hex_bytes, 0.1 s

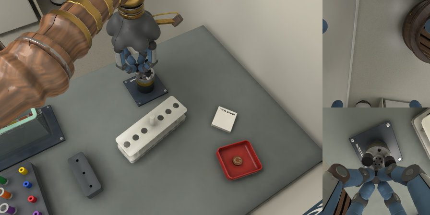R -59 567 476, 0 100 0, -60 0 -80, 14, tips 0 -17 178, 17 0 178, 0 17 178, -17 0 178. L -165 578 964, 0 100 -1, -6 -1 -100, 195, tips 0 110 179, 110 0 179, 0 -110 179, -110 0 179. Base. Camera 688, 2 86 50, 100 -2 0

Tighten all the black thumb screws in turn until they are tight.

8008008007FD8018FDFFF8008008008127FF80980080F8097F1800809800800800800800800000800800800800800800800800800800800800800800800
